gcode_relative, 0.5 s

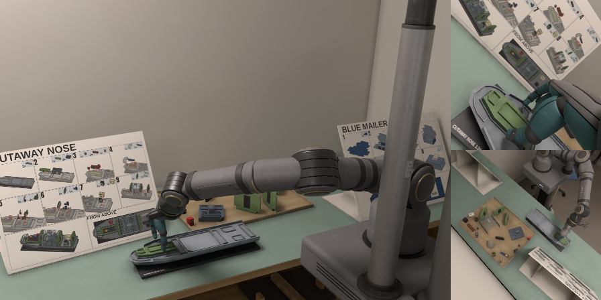R 382 471 63, 1 -1 -100, 100 1 1, 31, tips 13 9 104, 13 69 105, 5 37 62. Base. Camera -669 817 710, 84 -42 -34, -44 -90 2

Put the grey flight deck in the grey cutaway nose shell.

G91 G1 X55.4 Y-72.6 Z9.5 A0.4 B0.6 C21.1 S14.8
M100 (thumb) -0.9 7.7 0.1
M100 (index) -1.0 -10.1 0.1
M100 (middle) 0.0 -0.3 1.9
